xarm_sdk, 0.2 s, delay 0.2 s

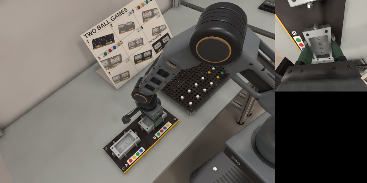R 299 -362 4, -1 0 -100, 17 -99 0, 57. Base. Camera 459 50 751, -19 -59 -78, -83 52 -19
arm.set_servo_cartesian([298.6, -362.2, 4.4, 179.9, 0.7, 9.6])
arm.set_gripper_position(517)
base.move(0.0, 0.0, 0.0)

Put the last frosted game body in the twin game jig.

arm.set_servo_cartesian([298.6, -362.3, 4.4, 179.9, 0.7, 9.5])
arm.set_gripper_position(670)
